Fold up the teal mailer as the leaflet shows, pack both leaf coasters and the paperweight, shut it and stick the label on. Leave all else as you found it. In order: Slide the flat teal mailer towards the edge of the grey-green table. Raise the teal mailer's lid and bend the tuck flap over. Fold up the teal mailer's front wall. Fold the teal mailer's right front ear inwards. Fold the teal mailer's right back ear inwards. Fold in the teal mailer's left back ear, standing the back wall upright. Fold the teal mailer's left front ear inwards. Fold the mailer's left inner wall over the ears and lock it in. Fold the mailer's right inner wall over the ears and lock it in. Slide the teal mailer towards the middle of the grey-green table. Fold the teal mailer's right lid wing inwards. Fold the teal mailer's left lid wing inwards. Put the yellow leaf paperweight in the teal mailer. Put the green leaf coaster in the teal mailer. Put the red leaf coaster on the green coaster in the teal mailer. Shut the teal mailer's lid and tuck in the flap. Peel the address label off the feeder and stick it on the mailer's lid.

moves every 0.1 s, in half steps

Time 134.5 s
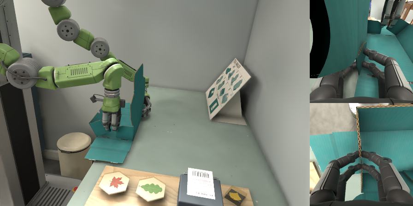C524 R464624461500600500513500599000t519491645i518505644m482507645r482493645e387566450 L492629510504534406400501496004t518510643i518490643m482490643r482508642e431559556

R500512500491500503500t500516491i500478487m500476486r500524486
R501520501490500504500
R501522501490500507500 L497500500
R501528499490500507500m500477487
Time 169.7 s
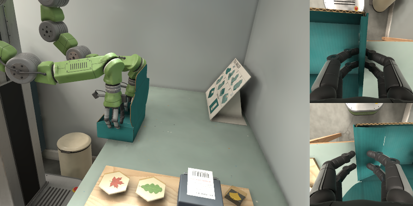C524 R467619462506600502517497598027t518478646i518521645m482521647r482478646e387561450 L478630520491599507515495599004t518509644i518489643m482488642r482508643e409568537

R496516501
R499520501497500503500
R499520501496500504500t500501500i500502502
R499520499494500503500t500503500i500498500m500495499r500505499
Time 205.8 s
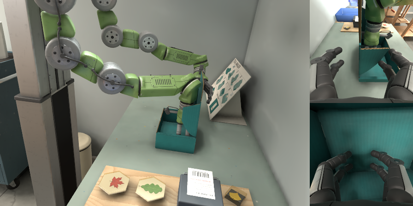C524 R541634466502600505518495598045t518470646i518531646m482530647r482469646e466563442 L557598496485547413401500517110t519570643i518444647m482444647r482556647e495544538

Rt500493502 Lt500487504
hold
Lt500495501
Lt500496501
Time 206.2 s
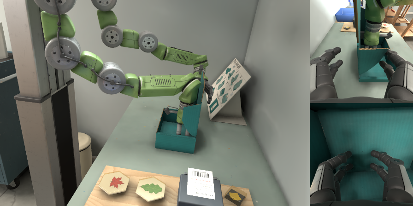C524 R541634466502600504518495598045t518470647i518531646m482530647r482470647e466563442 L557597496485547413401500517102t519560646i518442647m482442647r482557647e494544538

Rr500497502
hold
Lt499498500
L503502500
Rt500494501 L502500514500498500500
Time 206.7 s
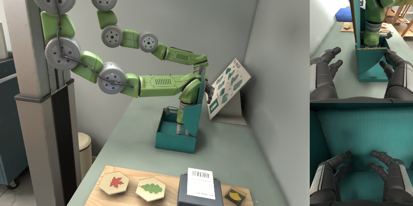C524 R541634466502600504518495598045t518470647i518531646m482530647r482470647e466563442 L557598496485547413401500517100t518558647i518442647m482442647r482557647e495544538

Re496506496 L499500531500496500500e491514514
Re496504496 L497500547e489522518
R492522497e496504496 L498502557e496522523
R480492499r500496502e480508494 L502500567e509510530
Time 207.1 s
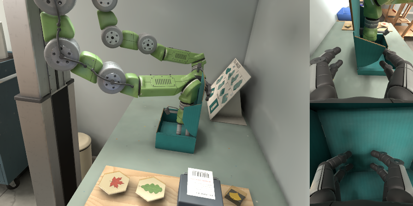C524 R541634466502600505518495598045t518470646i518531646m482530647r482470647e466562442 L556597504487547413401500515099t518557647i518442647m482442647r482557647e493548542

R466456505 L503500574501498501500t501501500e514496536
R459420509t500501500e461492493 L498488573507490510500e502486531
R454406510t500504499r500502499e477496496 L488476566512480519500e482488522
R447410511t500505499r500503498e487506498 L480472560515474522500e471494513
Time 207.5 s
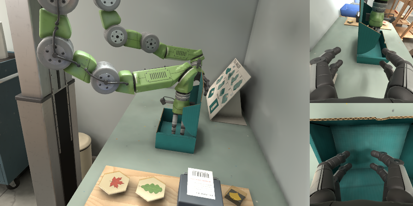C524 R534621467501600506517494598048t518466647i518531646m482530647r482467648e458562441 L557596521490549414401493507099t519558647i518442647m482442647r482557647e493546548

R449416510e490506501 L484470556515474522500e474490513
R466446505 L490480536511482515500
R487480501
L501502499501500501500
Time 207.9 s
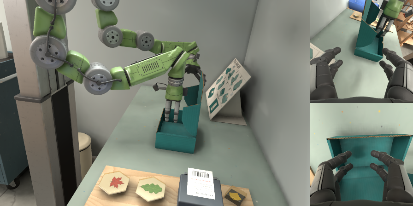C524 R527610469502600507517493598045t518469647i518531646m482530647r482470647e454563440 L555592529496555417402482493100t519558647i518442647m482442647r482557647e488545550

hold
R496498493t500498500i500502500m500503500r500497500e497488497 L497498500501500501500
R483496461500506500500t500492500i500508500m500508500r500492500e481492485 L491486520505490509500
R470494424500512500500t500487500i500513500m500513500r500487500e464504473 L487476545511478517500
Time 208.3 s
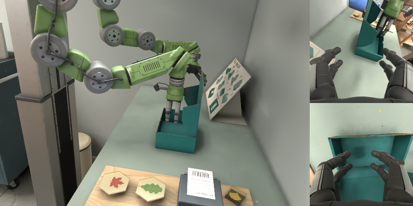C524 R527609468501600507517493598048t518468647i518532646m482532647r482468647e453562439 L556592530495556417402481493100t519558647i518442647m482442647r482557647e488543550

R464494400499514501500 L484472559516472523500
R467492394497514500500 L487472556516474523500
R474494393496514501500 L492482535511482515500
R485494393494516503500 L497494514
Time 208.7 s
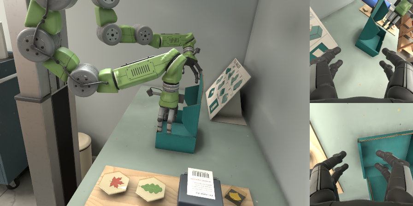C524 R520608445502600506528494596071t518456647i518543646m482543647r482457647e444563434 L553586542502564423410468471100t519558647i518442647m482442647r482557647e485538553

R499492394493514504500
R512492396491512503500
R536490404493514501500
R557492414494516500500
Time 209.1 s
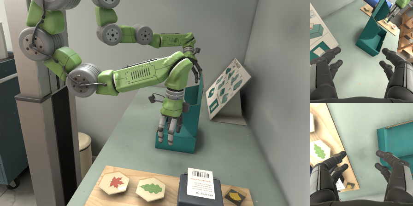C524 R523607424500600502538498592072t518456647i518544646m482543647r482456647e448562430 L554587542502564423410468471100t519558647i518442647m482442647r482557647e485538553

R575494425496516501500
R584496432497516500500
R588496436499516499500
R588496439499516499500
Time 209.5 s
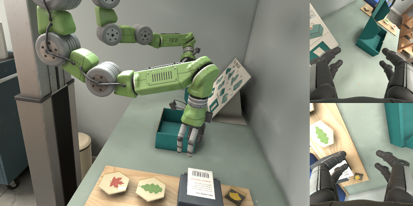C524 R540606409499600501549500587072t518456647i518544646m482543647r482456647e466557424 L554587542502564423410468471100t519558647i518442647m482442647r482557647e485538553

R588496439497518497500e589472466 Le503498500
R588496439497518497500
R588494436499518496500
R588492439499516496500
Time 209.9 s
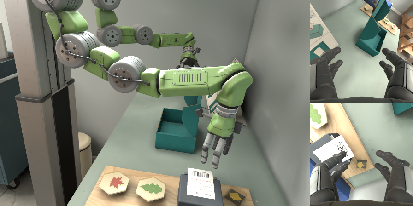C524 R558606396498600501559500581072t518456647i518544646m482543647r482456647e485549417 L554587542502564423410468471100t519558647i518442647m482442647r482557647e485538553

R577496447497514497500
R562494458497512497500
R554494464499510496500
R539494472499508496500
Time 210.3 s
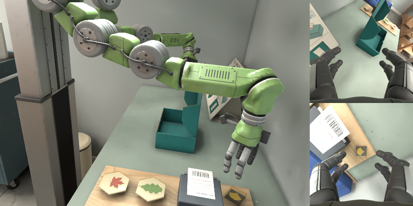C524 R571606388498600500566501575072t518456647i518544646m482543647r482456647e500534410 L554587542502564423410468471100t519558647i518442647m482442647r482557647e485538553

hold
hold
hold
R499496501
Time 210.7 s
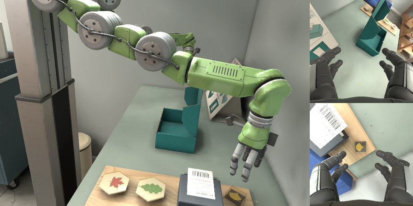C524 R575606385500600500568500574072t518456647i518544646m482543647r482456647e502530408 L553587542502564423410468471100t519558647i518442647m482442647r482557647e485538553

hold
hold
hold
hold
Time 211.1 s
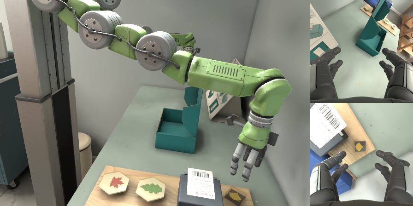C524 R576606385500600500568500574072t518456647i518544646m482543647r482456647e503529408 L554587542502564423410468471100t519558647i518442647m482442647r482557647e485538553

hold
R490496501
hold
hold
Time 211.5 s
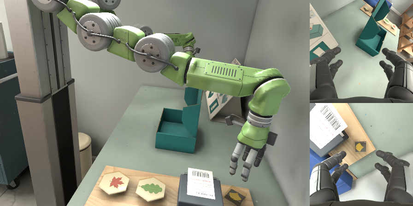C524 R575605385500600500568500574072t518456647i518544646m482543647r482456647e502530409 L553587542502564423410468471100t519558647i518442647m482442647r482557647e485538553

hold
hold
R496500501 L497502500
R496512501e507500499 L497512500e504520502
R496528501e507518499 L497528500e504536502
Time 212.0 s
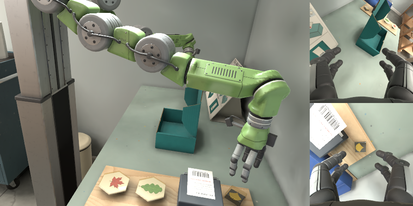C524 R575608385500600500568500574072t518456647i518544646m482543647r482456647e502530409 L553589542502564423410468471100t519558647i518442647m482442647r482557647e485539553

R494542500e504538499 L499542499e504546502
R497552500e504544499 L499552499e506552500
R497556500e506542497 L499556499e504554502
R496552501e504542499 L497552500e504552502
